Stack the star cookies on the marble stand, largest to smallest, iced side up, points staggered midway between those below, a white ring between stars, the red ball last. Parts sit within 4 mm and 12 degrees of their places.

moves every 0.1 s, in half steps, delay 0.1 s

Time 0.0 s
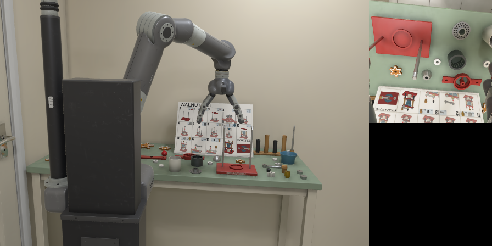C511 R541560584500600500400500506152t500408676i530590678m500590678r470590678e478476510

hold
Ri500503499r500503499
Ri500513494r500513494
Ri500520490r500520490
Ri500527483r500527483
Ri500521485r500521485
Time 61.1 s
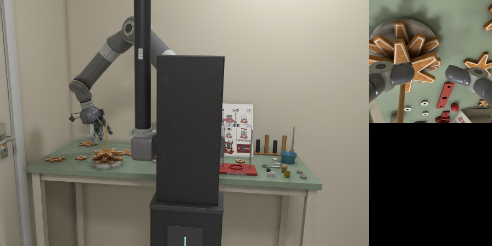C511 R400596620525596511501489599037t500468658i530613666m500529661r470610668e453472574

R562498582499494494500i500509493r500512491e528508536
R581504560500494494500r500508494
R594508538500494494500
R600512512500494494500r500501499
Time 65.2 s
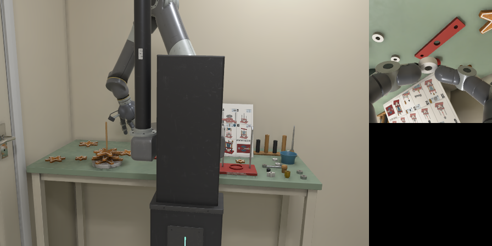C511 R445585615528591530443490581015t500477658i530596676m500515660r470598675e479447560

R430434482500482500500
R426438483
R420444485
R422454484500500500500
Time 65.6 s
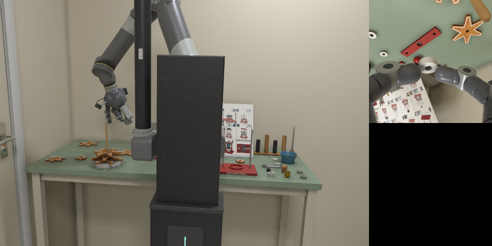C511 R429570611524591534434490574015t500477658i530595676m500515660r470595676e481444553

R431468486
R440482490
R453494493
R468502496
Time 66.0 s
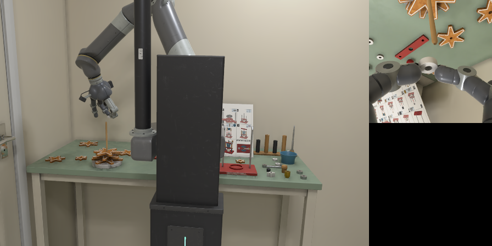C511 R414564609524591534433490574015t500477658i530595676m500515660r470595676e475447554

R485502498
hold
hold
hold
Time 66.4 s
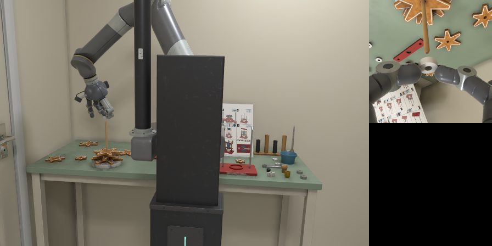C511 R411564608524591534434490574015t500477658i530595676m500515660r470595676e472448555

R500508500
R500516498502500501500
R500520498
R500518500
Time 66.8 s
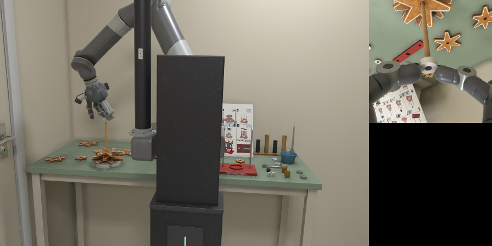C511 R411567608524591535434489574015t500477658i530595676m500515660r470595676e472449555

R500520502
R502524501
R502534500
R500548500
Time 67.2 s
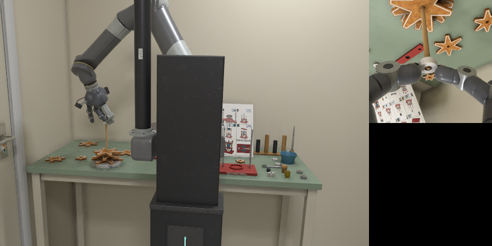C511 R411572608524591535434489574015t500477658i530595676m500515660r470595676e470450556

R500566500
R500580500
R500584498
R500580498
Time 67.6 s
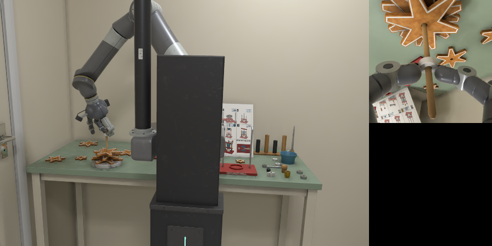C511 R411587608524591535434489574015t500477658i530595676m500515660r470595676e464455561

R500568500
R500556500
R502540500
R502524500
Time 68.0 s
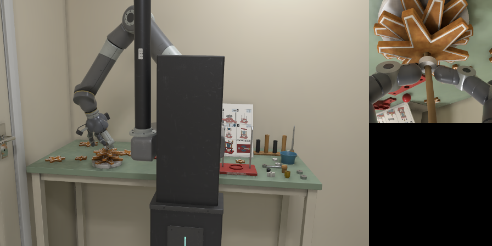C511 R411602608524591535434489574014t500477658i530595676m500515660r470595676e456463565

R500510500t500503499m500494497
Rt500502499i500505498m500496498r500505498
Ri500508497m500495498r500508496
Rt500503499i500507497
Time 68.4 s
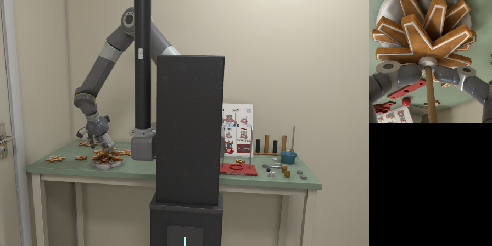C511 R411604608523591535434489574014t500477658i530598675m500515660r470598675e455464566

Ri500502499m500496498r500502499
Rt500501500i500497501m500498499r500498501
R500498498t500499500i500496502m500501500r500496502
R490492492t500497500m500502500
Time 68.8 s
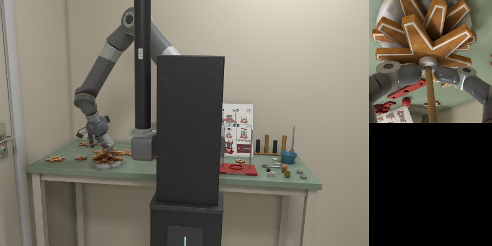C511 R411604608523591535434489574014t500477658i530600674m500515660r470601673e455464566

R477486489t500496500m500504500
R457480492t500493500i500507496m500510500r500507497
R436476501500498500500t500496500i500516490m500509500r500514492
R423478523500484500500t500498500i500518489r500516490e484520512
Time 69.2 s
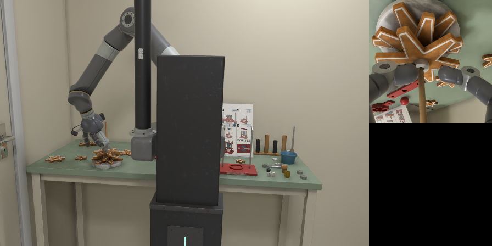C511 R404600606523591535433489574026t500472658i530602673m500521660r470603672e453465565

R421482546500470502500i500516489m500503500r500516489
R431488571499464502500i500510492r500513491
R442494582499464504500t500501500i500506494r500508494
R455502592501464504500i500504496r500503497
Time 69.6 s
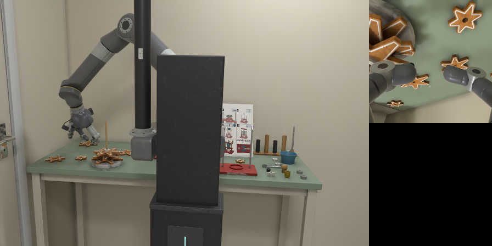C511 R387597618515591538419489558031t500471658i530621660m500526660r470622659e450470569

R464508597501462504500r500502498
R469514600499462504500
R474520601499464504500
R473526599499464504500i500501500
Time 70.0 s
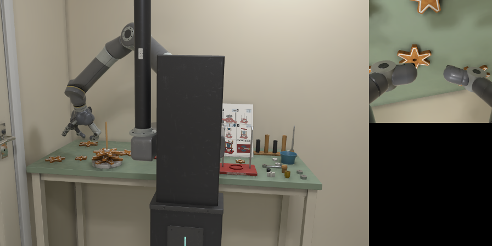C511 R379599639502592539406488533031t500472658i530624657m500526660r470624657e451478579

R473528597501462504500
R472532596501462504500
R473534597499464504500
R472536596499464504500
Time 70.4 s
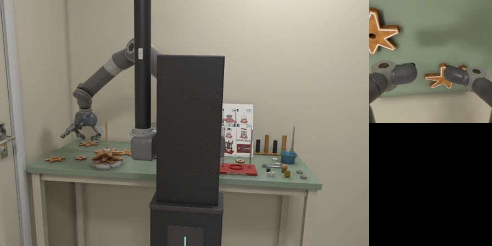C511 R372606660490592537401487506031t500472658i530625657m500526660r470624657e453491591

R473538589499466504500
R476538576501470504500
R479534563501476504500
R486528543500486502500
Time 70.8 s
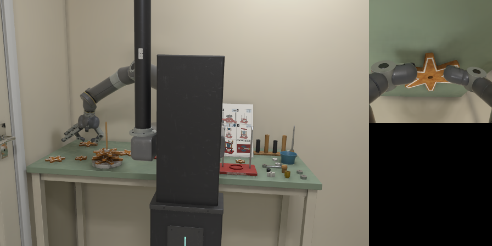C511 R366614678481593532403486483031t500472658i530625657m500526660r470624657e454512601

R492522527
R495512512
R499504504
hold
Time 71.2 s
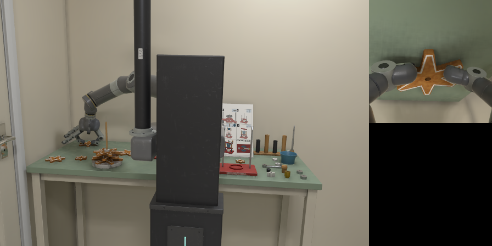C511 R364618683479593532403486479031t500472658i530625657m500526660r470624657e452525601

R500500498
Rt500504500m500496500
R498506500t500505500m500495500
R498512500m500495500
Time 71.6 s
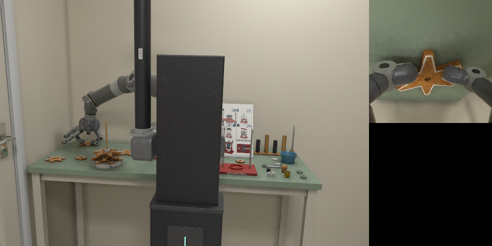C511 R364618683479592532403486479027t500474658i530625657m500524660r470624657e452525601

R500516498t500503500m500495500
R500512500t500503500m500495500
R500506500t500503500m500495500
R500502500t500503500m500495500
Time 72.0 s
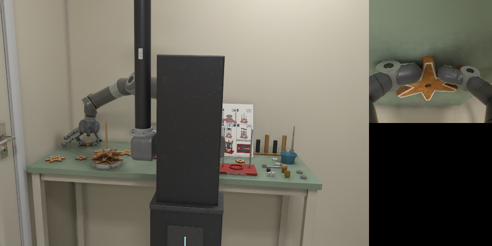C511 R364621683479592532403486479017t500478658i530625657m500518660r470624657e451527601

Rt500504500m500495500
Rt500504500m500498500
Rt500503498i500498501m500492496r500498502
Rt500508495i500495504m500484490r500493506
Rt500512492i500493506m500478485
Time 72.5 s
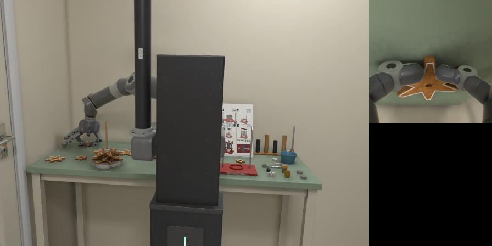C511 R364621683479592532403486479013t500480658i530623658m500516661r470624658e451527601

R500500500t500511493i500492506m500480487r500492506
R501488498t500512493i500492506m500478486r500492506
R505472495t500509495i500492506m500483490r500492506
R513450484500508502500t500506496i500492505m500486492r500492505
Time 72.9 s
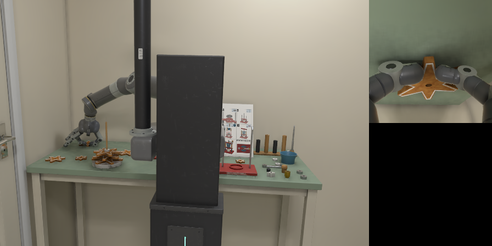C511 R364619683479592532403486479012t500480658i530614665m500515661r470613666e451526601

R523438469500518500500t500504497i500492505m500490494r500492505e527408501
R531432451500526498500t500505496i500492505m500489493r500492505
R534432438500532498500t500507495i500492505m500487492r500492505
R535434432500536498500t500509495i500492504m500485492r500494503
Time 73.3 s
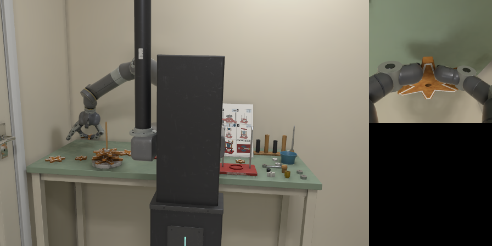C511 R369606675484592535401485494012t500479658i530604672m500515660r470604672e456507601

R531438426500538498500t500511494m500484490r500497501
R529438425499536496500t500512493i500496501m500482489r500498500
R526438423499536496500t500513492i500497501m500480487r500497501
R526440421499538496500r500496502
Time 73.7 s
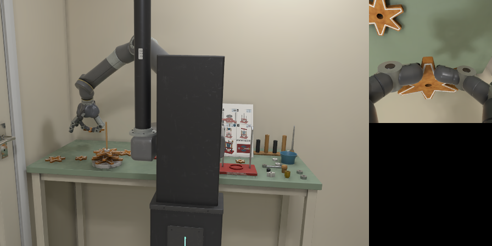C511 R377592659494592539403485521012t500479658i530596675m500515660r470598675e457485591

R526440421499538496500t500515492m500478487
R526440421498536499500
R526442421498536499500
R526442421499536496500
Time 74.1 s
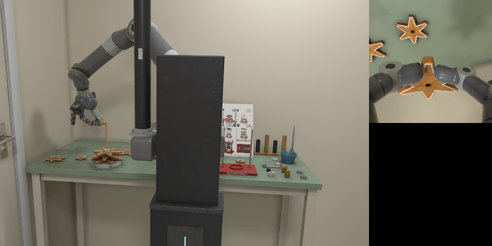C511 R383579642505592538413485547012t500479658i530595676m500515660r470595676e458471579

R525444420499536496500
R531448418497538497500
R536452421497538497500
R540462420497536497500
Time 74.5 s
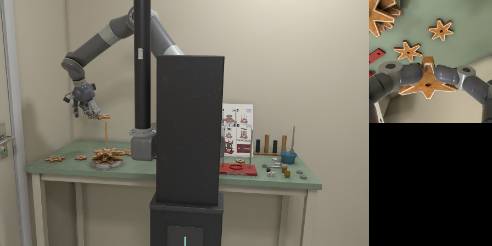C511 R390567624516592535429486569012t500479658i530595676m500515661r470595677e460461568

R544474421497536497500
R542490430499532496500
R537504441499524496500
R526510456498514499500
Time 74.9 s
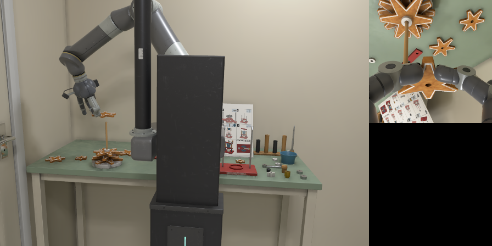C511 R399563608525592529448487584012t500479658i530595676m500515661r470595677e464454559

R517508471
R508506484t500513492i500499501m500480488r500499500
Rt500510494i500497501m500485492r500498501
Rt500507496m500489495
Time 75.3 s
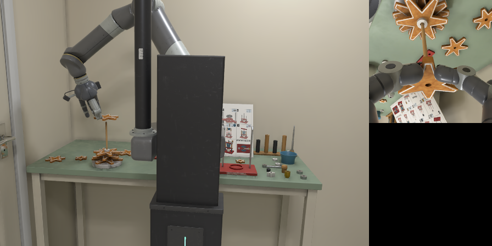C511 R402565602527592528451488587012t500479658i530595676m500515661r470594677e466452557

Ri500499500
R502500500500500498500i500501500m500489494r500500499
R500508500499500496500r500501499
R498516500499500494500
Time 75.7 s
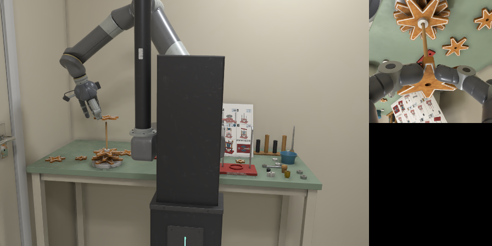C511 R402565602528592527451489587012t500479658i530593677m500515661r470593677e465453557

R500520500e489512513
R500518500e495508512
R502518500
R500520500
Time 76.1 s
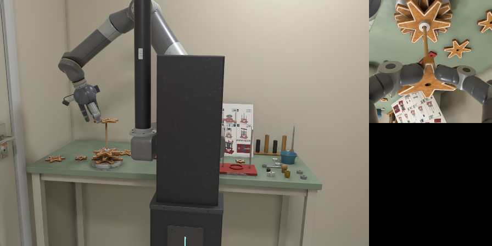C511 R402569602530592527451491587012t500479658i530594677m500515661r470594677e463455559

R500532500
R500546502
R502562501
R500572500
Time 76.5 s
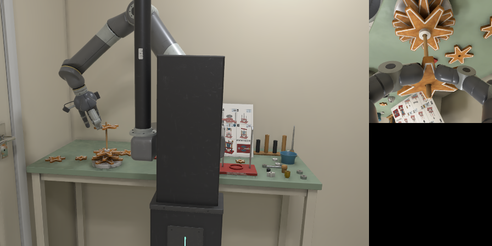C511 R402578603530592527451491587012t500479658i530594677m500515661r470594677e460458561

R500576498t500508496i500501499m500488493r500501500
R500574498t500509495m500486491
R500564500t500510494m500483490
R502554500t500512494m500481489
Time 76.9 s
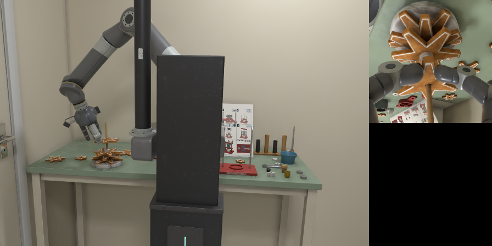C511 R402595602530592527451491587012t500479658i530594676m500515661r470595676e454465565

R502538500t500513493m500480487
R500524500t500514492m500478486
R500510500t500513492i500500501m500480487r500499500
Rt500509495i500498501m500485491r500498501
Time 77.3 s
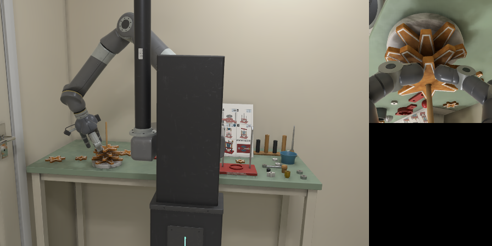C511 R402602603530592527451491587012t500479658i530595676m500515661r470595676e450469567

Rt500507496m500489494
R500500500i500499500
Rt500505497m500491495
R500498500t500502499m500497498
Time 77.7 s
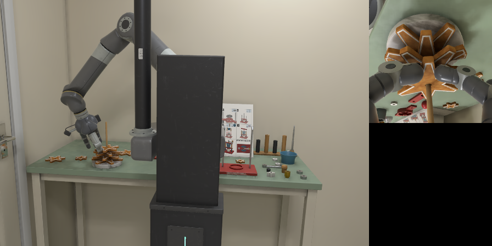C511 R402602603530592527451491587012t500479658i530593677m500515661r470593677e450469567

R500494498t500499500m500501500r500501500
R495488495t500498500m500502500
R489478488t500496500m500504500
R488460476500502500500t500491500i500512495m500510500r500511494
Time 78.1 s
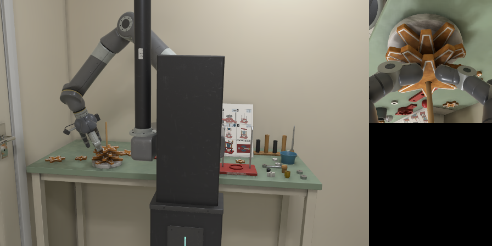C511 R401601602530592527451490587014t500478658i530593677m500516661r470594677e450469567

R493442465500506500500t500488501i500520489m500514499r500520488
R508428457500518500500t500492500i500522486r500520487
R527422452500530498500i500516489r500516489
R547424457500534498500i500512491m500502500r500512491
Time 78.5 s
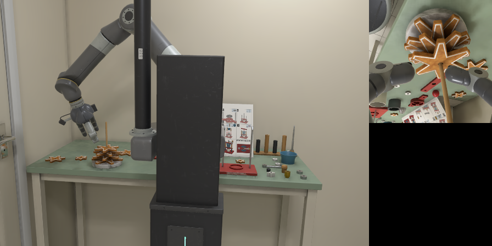C511 R401587594532592524460490591037t500468658i530614665m500529660r470613666e454463562

R564432466500536498500i500508494r500508494
R578444481500536498500r500505496
R589458494497536497500i500502498
R597480507497536497500r500502498
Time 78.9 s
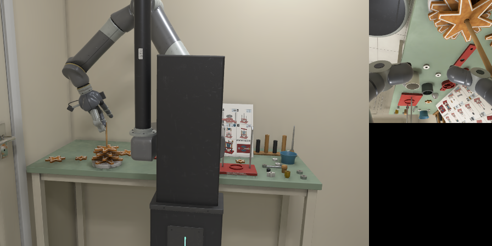C511 R416573587537592515485490598039t500467658i530625657m500530660r470623658e465452555

R599500519500536498500i500501499
R597522527500536498500i500504497
R592536531498536499500
R586548532498536499500i500501498
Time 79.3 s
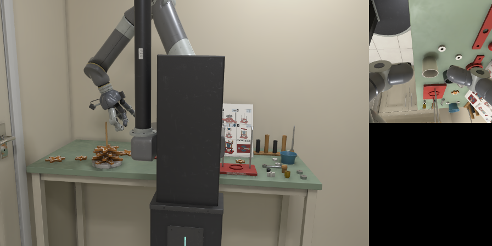C511 R438575591540592504512490599039t500467658i530624658m500530660r470624657e476446554

R581556529500534498500
R577564526500534498500
R572568525500536500500i500501500
R570572524502536500500i500500501e505526554
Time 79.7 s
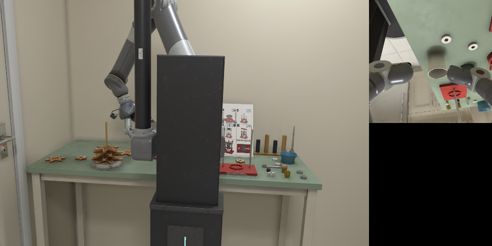C511 R455588597541591492539491592039t500467658i530624657m500530660r470625657e477449562

R567574520502534500500i500500501e504530557
R564576515500532500500
R557576513500532500500
R548566509502528501500i500501499
